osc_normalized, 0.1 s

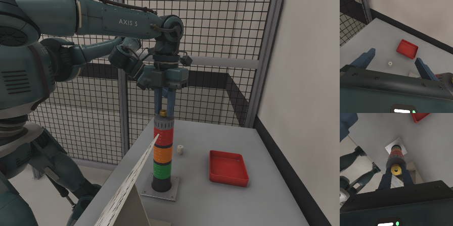R 557 -25 1033, 0 0 -100, 95 -33 0, 27. L 532 160 1037, 78 25 -58, 30 -95 -1, 110. Base. Camera 657 -506 1217, -16 92 -36, 98 19 5

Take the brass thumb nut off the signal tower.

[-0.004, -0.002, 0.006, 0.000, 0.001, 0.317, 1.00, 0.000, 0.000, 0.000, 0.000, 0.000, 0.000, -1.00, 0.000, 0.000, 0.000]
